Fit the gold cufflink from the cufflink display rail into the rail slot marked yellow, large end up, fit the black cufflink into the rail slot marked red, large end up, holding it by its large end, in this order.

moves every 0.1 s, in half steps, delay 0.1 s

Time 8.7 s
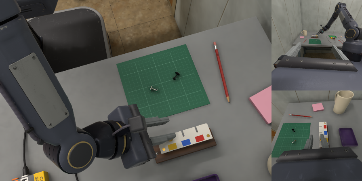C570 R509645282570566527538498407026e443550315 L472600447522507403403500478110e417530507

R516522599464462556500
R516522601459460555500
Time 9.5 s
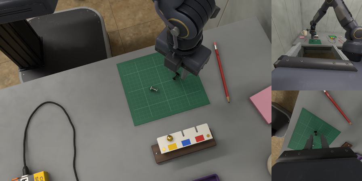C570 R516655319499600496580498440026e468543353 L473600447522507403403500478110e417530507

R497500505498498504500
R497500501
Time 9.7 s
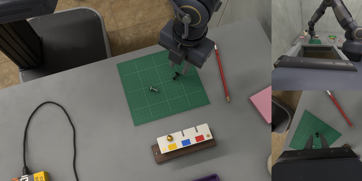C570 R516655321494599491582500443026e470545357 L472600447522507403402500478110e417530507

hold
hold
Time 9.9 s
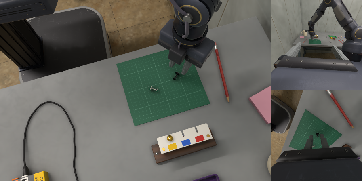C570 R516655321494599491582500443026e470544357 L472600447522507403403500478110e417530507

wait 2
R498500499
hold
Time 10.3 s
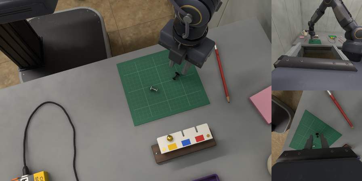C570 R516655321494599492582500443026e470545357 L472600447522507403403500478110e417530507

hold
hold
R501514503500500500496
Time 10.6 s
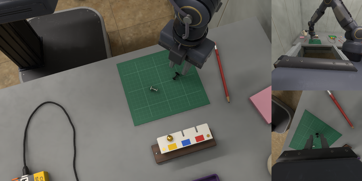C570 R516655321494599492582500443026e470545357 L472600447522507403402500478110e417530507

R504528505
R503530504
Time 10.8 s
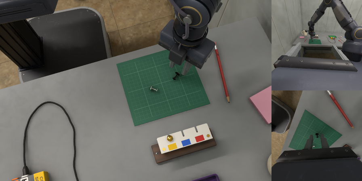C570 R516657321494599492582500443026e471545357 L472600447522507403402500478110e417530507

R500522500
R498514499
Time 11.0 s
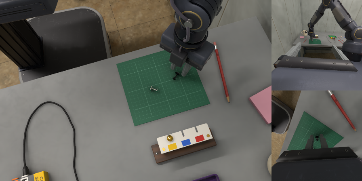C570 R517660321494599492582500443022e472548357 L473600447522507403402500478110e417530507

R497508501
R499504502
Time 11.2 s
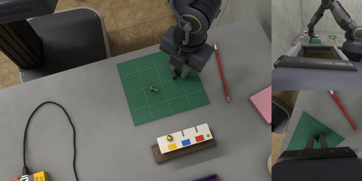C570 R517662321494599492582500442022e473549357 L472600447522507403402500478110e417530507

hold
hold
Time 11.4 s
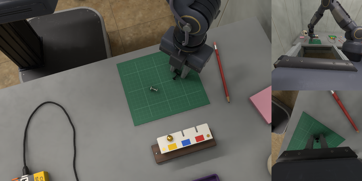C570 R517663321494599492582500443022e473549357 L472600447522507403402500478110e417530507

R497498501500500500497
hold
hold
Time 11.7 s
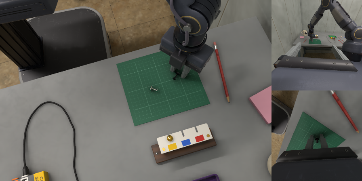C570 R517663321494599492582500443022e474549357 L472600447522507403402500478110e417530507

R500498500500500500497
hold
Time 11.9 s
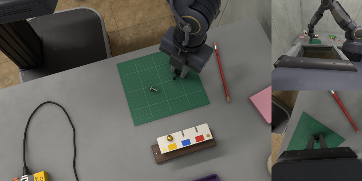C570 R517663321494599492582500443019e474549357 L472600447522507403402500478110e417530507

R498498499500500500497
R497498501
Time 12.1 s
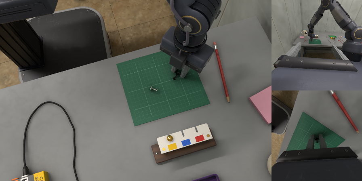C570 R517663321494599492582500443017e474549357 L472600447522507403402500478110e417530507

R497498501500500500497
hold
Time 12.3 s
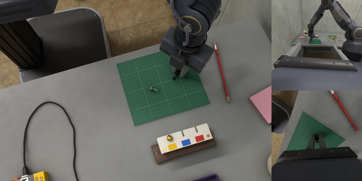C570 R517663321494599492582500443014e474549357 L472600447522507403402500478110e417530507

R498498499500500500497
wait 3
R499476502
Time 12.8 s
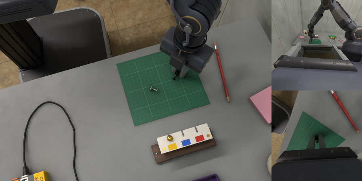C570 R517663321494599492582500442013e474549357 L472600447522507403402500478110e417530507

R497454501499502497500
R497446496498508492500
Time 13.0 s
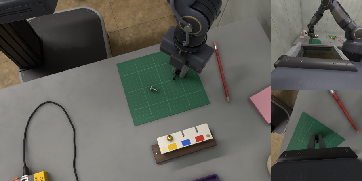C570 R517661321494599492582500443013e473548357 L473600447522507403402500478110e417530507

R498454490496516486500
R503468481493530474500
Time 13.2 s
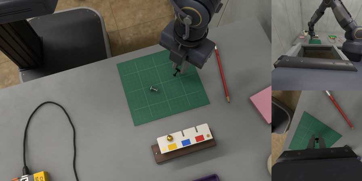C570 R517655321496600491580498441013e470545357 L472600447522507403402500478110e417530507

R503482472491544461500
R503490468492554451500
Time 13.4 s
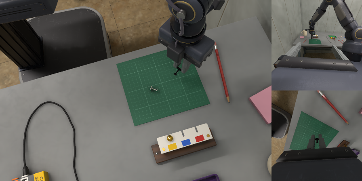C570 R517652319504599489573489433013e466541358 L472600447522507403402500478110e417530507

R504490462493560444500
R504490459494562443500
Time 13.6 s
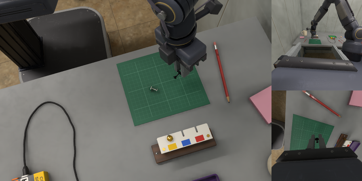C570 R518651316518597484556476421013e463538358 L472600447522507403402500478110e417530507

R504490459497562442500
R505488460499558443500
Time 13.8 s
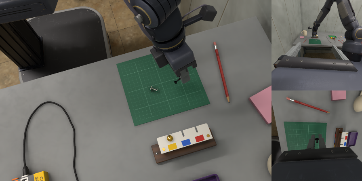C570 R519650311533591475530465411013e460536357 L472600447522507403402500478110e417530507

R505488457499558445500
R504488459499556447500e496514452
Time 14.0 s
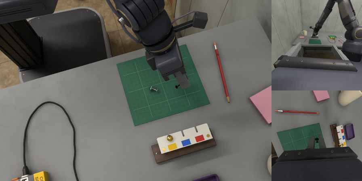C570 R519649307545583466502461408013e458535352 L472600447522507403402500478110e417530507

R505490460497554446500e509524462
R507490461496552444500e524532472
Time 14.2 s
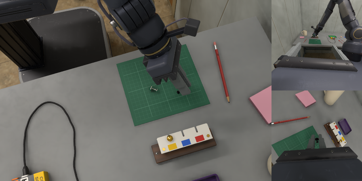C570 R520648303552573456476463410013e457536347 L472600447522507403402500478110e417530507

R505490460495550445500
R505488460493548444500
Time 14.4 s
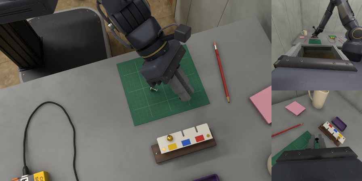C570 R521648298556562444452469418013e459540344 L472600447522507403403500478110e417530507

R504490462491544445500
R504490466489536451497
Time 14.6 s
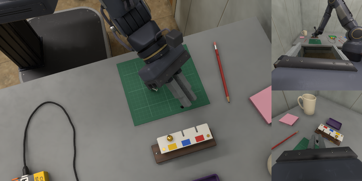C570 R521647294556549433433479429010e463544342 L472600447522507403403500478110e417530507

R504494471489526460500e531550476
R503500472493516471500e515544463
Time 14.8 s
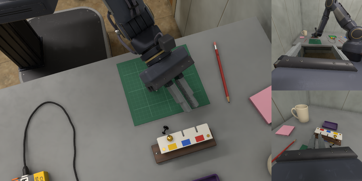C570 R522646290553537424421490440010e468550341 L473600447522507403403500478110e417530507

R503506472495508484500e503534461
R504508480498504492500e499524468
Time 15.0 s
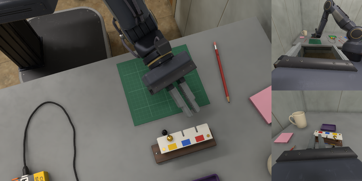C570 R523646287552528419416498446009e470554337 L473600447522507403403500478110e417530507

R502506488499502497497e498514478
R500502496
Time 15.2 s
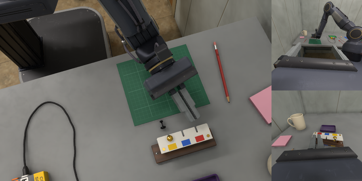C570 R523647285551526418415500447004e469557334 L472600447522507403403500478110e417530507

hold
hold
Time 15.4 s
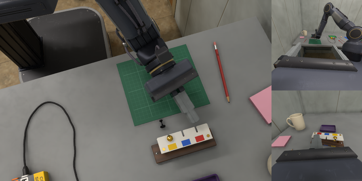C570 R523648284551526418415500447000e469558332 L472600447522507403402500478110e417530507

R491496518502500501526
R485496533503502504500
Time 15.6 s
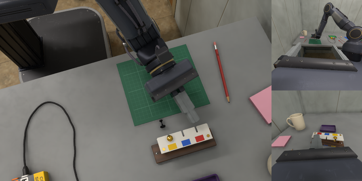C570 R524648284551526418415500447000e469558332 L472600447522507403402500478110e417530507

R484498526511508513500
R485504508520512522500
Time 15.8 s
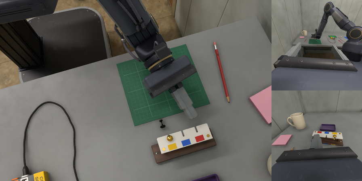C570 R522647287550527418415500448000e469557333 L472600447522507403402500478110e417530507

R479508493532518533500
R474512489541524542500
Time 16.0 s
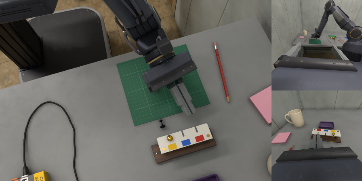C570 R521648288544536418413497451009e467553334 L472600447522507403402500478110e417530507

R473512490548524541500e463470489
R472512492556524539500e455488456
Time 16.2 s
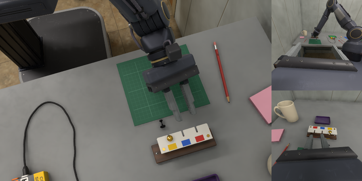C570 R518649287531553421410490458026e464549335 L472600447522507403402500478110e417530507

R471514491560520532500e452506436
R471516491566518526500e456518434
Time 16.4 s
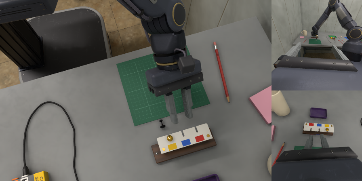C570 R515651286515571431408484464026e459547331 L472600447522507403402500478110e417530507

R471516491570514517500e458528435
R471514491574514510500e457540427
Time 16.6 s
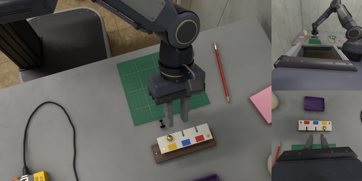C570 R513653285504586449407484466026e454548324 L472600447522507403402500478110e418530507

R472512492571512503500
R476512494563510501500
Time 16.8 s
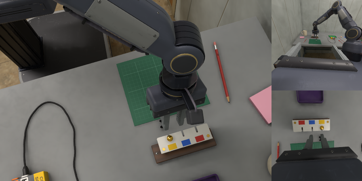C570 R510654284498596473406489468026e450552317 L472600447522507403402500478110e417530507

R481508497547506500500e479554450
R487506500530504500500e483544464
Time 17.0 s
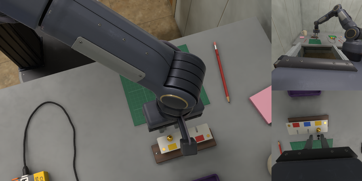C570 R508655283497600496405496470026e446558311 L472600447522507403402500478110e418530507

R493502501513502500500e490524481
hold
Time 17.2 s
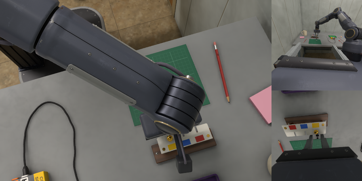C570 R507656283497600508404500471026e444562306 L473600447522507403402500478110e417530507

hold
hold
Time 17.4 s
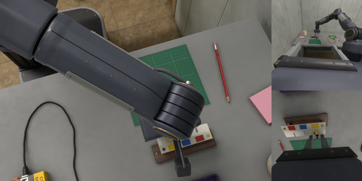C570 R507656283497599510404500471026e444563306 L472600447522507403402500478110e418530507

R496514503500500500497
R495528502
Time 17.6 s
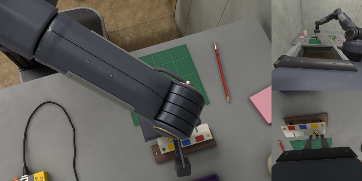C570 R507656283497599510404500471026e444563306 L473600447522507403402500478110e418530507

R495528502
R497520501
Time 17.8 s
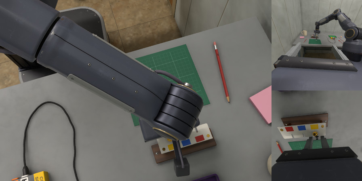C570 R506659283497599510404500471024e444565305 L472600447522507403402500478110e418530507

R499514502
R499508502
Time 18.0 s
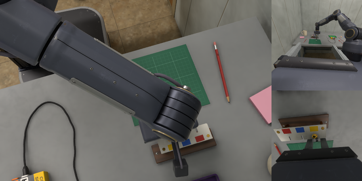C570 R506662283497599510404500471023e445566305 L472600447522507403402500478110e418530507

hold
R497500501
